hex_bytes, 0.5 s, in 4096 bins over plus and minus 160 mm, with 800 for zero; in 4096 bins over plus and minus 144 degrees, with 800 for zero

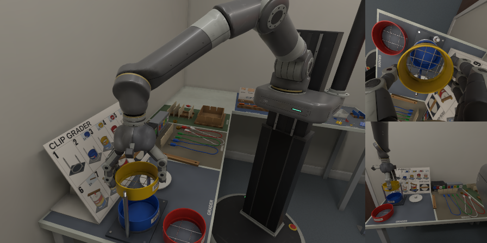R -114 421 516, 0 100 0, -100 0 0, 124, tips 0 -76 176, 30 65 179, 0 71 178, -30 65 179. Base. Camera 601, 2 42 91, 100 -5 0

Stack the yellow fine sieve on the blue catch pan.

7FB7F5BAC80080080048F800800800800800800800800800800800800800800800
